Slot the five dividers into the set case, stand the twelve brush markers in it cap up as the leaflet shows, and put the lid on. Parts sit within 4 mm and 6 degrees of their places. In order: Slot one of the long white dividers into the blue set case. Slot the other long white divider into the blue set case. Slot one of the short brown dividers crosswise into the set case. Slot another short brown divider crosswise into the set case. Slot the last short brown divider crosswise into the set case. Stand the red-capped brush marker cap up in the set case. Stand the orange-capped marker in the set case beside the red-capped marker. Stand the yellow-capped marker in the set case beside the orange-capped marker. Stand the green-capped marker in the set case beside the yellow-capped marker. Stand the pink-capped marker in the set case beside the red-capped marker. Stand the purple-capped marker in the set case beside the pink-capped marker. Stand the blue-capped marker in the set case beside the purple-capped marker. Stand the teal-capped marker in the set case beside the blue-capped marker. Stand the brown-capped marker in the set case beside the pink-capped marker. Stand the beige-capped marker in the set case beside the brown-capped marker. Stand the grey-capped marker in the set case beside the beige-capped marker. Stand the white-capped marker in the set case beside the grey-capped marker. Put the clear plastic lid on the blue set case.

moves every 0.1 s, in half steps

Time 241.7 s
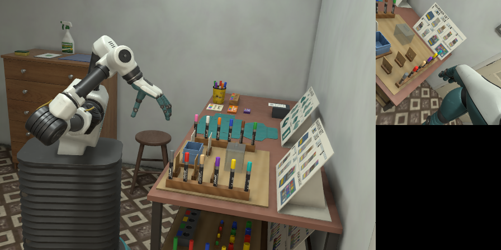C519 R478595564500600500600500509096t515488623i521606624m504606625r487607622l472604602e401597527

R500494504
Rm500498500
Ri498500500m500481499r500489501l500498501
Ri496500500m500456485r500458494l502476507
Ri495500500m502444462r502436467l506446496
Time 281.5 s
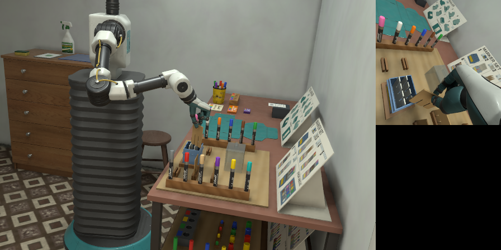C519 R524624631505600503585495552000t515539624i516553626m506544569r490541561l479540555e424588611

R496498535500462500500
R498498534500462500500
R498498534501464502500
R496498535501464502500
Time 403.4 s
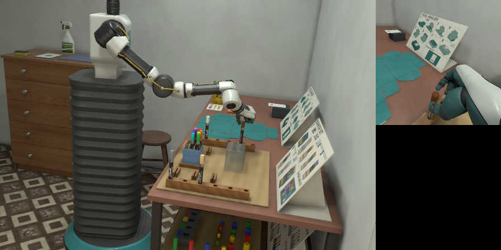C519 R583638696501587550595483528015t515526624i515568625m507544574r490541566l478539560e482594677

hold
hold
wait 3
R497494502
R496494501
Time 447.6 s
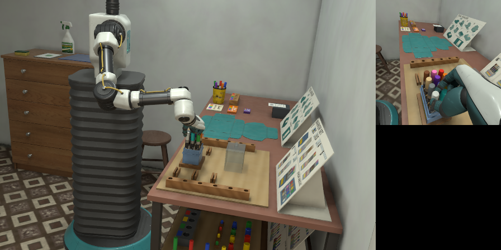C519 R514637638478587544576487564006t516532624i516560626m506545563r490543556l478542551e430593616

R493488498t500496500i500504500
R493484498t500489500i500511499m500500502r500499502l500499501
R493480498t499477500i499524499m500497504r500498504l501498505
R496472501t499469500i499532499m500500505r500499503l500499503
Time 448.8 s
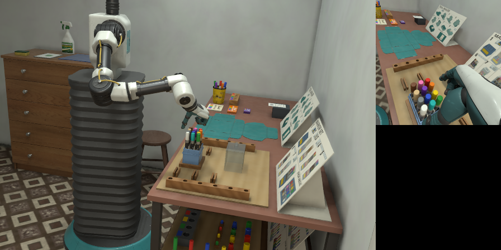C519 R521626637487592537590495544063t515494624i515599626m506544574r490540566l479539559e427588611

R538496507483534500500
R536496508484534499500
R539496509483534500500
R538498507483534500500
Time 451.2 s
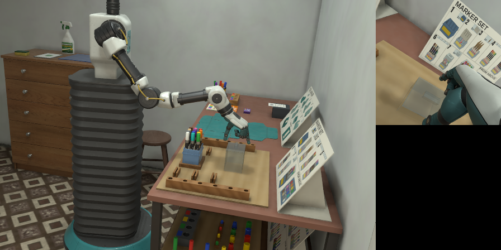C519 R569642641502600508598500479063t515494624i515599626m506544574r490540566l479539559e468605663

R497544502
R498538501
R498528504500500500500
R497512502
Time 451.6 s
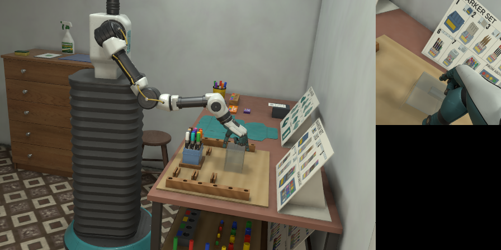C519 R569650641502600509598500479063t515494624i515599626m506544574r490540566l479539559e467606663

R497502502
hold
hold
Rt500506500i500499499
Ri500499499
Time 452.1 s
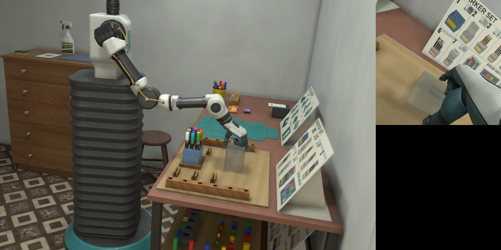C519 R569651641502600509598500479059t515497624i515597626m506544574r490540566l479539559e467606663

Ri500499499
Rt500505500i500506498
Rt500503500i500504499
Rt500507501i500499500m500500499r500500499l500500499
Rt500512501i500493501m500500497r500500497l500500497
Rt500513501i500492501l501500497
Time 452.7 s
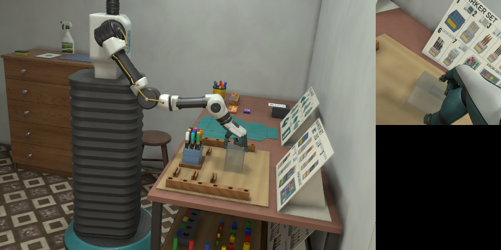C519 R569651641502600509598500479054t515501624i515595627m506544572r490540564l479539558e467606663

R498490501m500500497r500500497
R497476502m500500497r500500497l501501497
R494452502m500500497
R491424502i500495501m500500497r500500497
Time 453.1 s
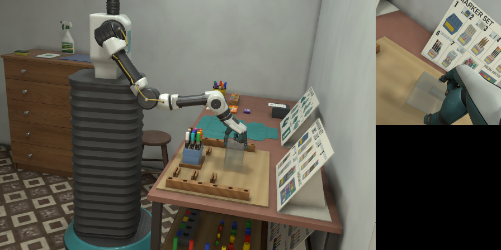C519 R568646641502600509598500479054t515500624i515594627m506544568r490540561l479540555e467606663

R487404502m500500497r500501497l500500498
R486394505
R484394505t501513501m500500497r500501497l500500498
R482392503
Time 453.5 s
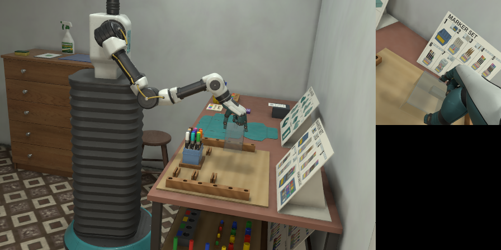C519 R565625641502600509598500479053t515502625i515595627m506544565r490541558l479540552e468605661

R468398504
R448408506m500501498r500501499l500501499
R426432510
R408458511
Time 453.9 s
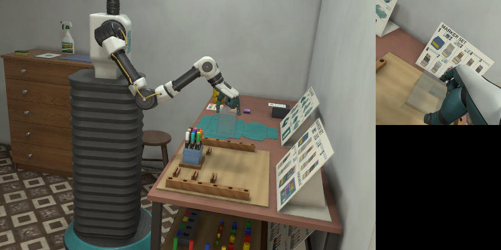C519 R554609642503600508598499479053t515502625i515595627m506545563r490542557l479541551e466605657

R395482513r499501499l500501499
R394494514
R396498515
R401498514
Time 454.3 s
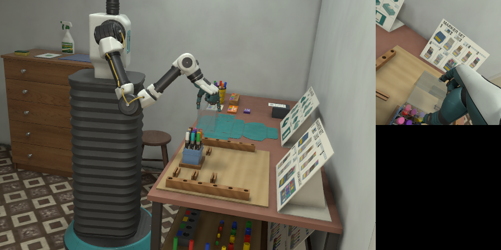C519 R532608645503600508598499479053t515502625i515595627m506545562r490543556l478542551e449612649

R417500512
R443506510
R470508507
R489504506501500502500
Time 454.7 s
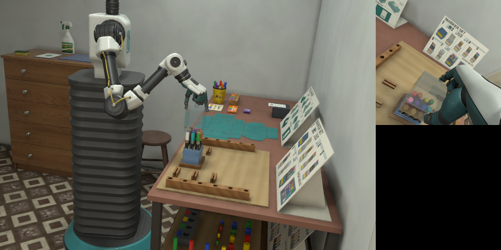C519 R521609646502600509598500479053t515502625i515595627m506545562r490543556l478542551e436612640

hold
hold
hold
R500508503
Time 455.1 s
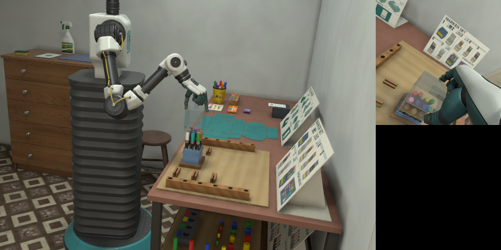C519 R521609646502600509598500479053t515502625i515595627m506545562r490543556l478542551e435612640

R500520503
R500534503
R498542504499500498500
R495550504498500497500
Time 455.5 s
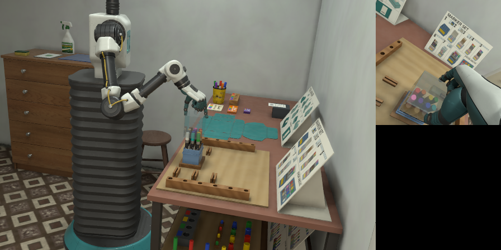C519 R521616646502600509598500479053t515502625i515595627m506545562r490543556l478542551e431615643

R491554504498500494500
R489548506498500494500
R486536505498500491500
R491520504
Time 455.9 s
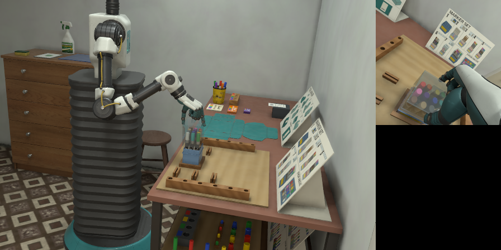C519 R519627646507599508598495479053t515502625i515595627m506545562r490543556l478542551e422617646

hold
hold
hold
hold
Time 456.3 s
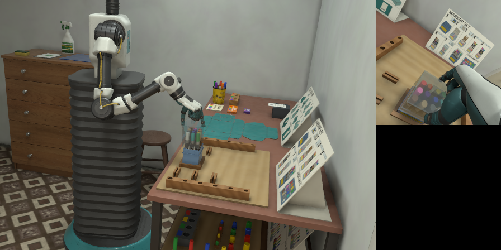C519 R519628646508599508598494479053t515502625i515595627m506545562r490543556l478542551e420617646

R501498504
R502498503
hold
hold
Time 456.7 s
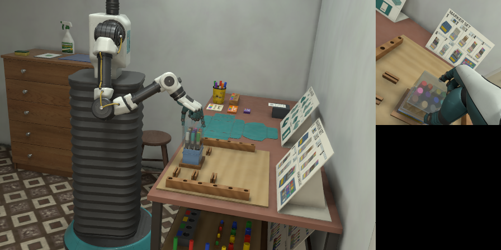C519 R519628646508599508598494479053t515502625i515595627m506545562r490543556l478542551e420618646

hold
R500498503497500500500
hold
R501500504
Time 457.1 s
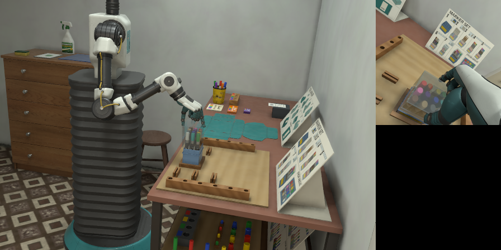C519 R519628646508599507598494479053t515502625i515595627m506545562r490543556l478542551e420618647

R500504503
R501508502
R503508500
R506502501
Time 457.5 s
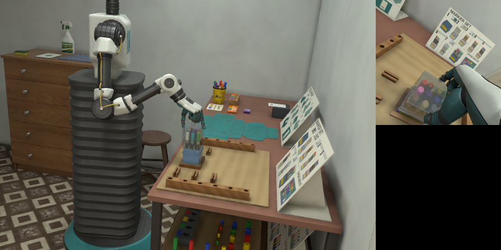C519 R519630646508599507598494479053t515502625i515595627m506545562r490543556l478542551e420618648

R507498502
R507498502
R508500501500500503500
R508500501501500504500
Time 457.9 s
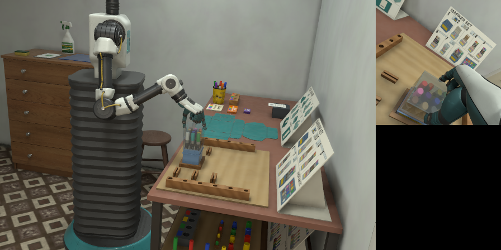C519 R521631646506600507598495479053t515502625i515595627m506545562r490543556l478542551e422619649

R508502501500500507500
R506506501500500507500
R504506502501500504500
R500508503
